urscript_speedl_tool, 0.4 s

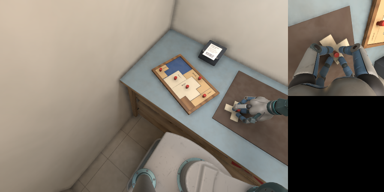R 504 692 253, -19 94 28, 21 -24 95, 30, tips 0 -24 157, 25 0 157, 0 24 158, -25 0 157. Base. Camera 727, 0 90 44, 100 0 0

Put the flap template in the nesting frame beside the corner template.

speedl(in_tool([0.001, 0.002, -0.001, 0.00, 0.00, 0.00]), a=5)
rq_move(222)
set_thumb([0.000, 0.010, -0.001])
set_index([-0.009, 0.000, 0.000])
set_middle([0.000, -0.015, -0.003])
set_ring([0.011, 0.000, 0.000])
set_base([0.000, 0.000, 0.000])
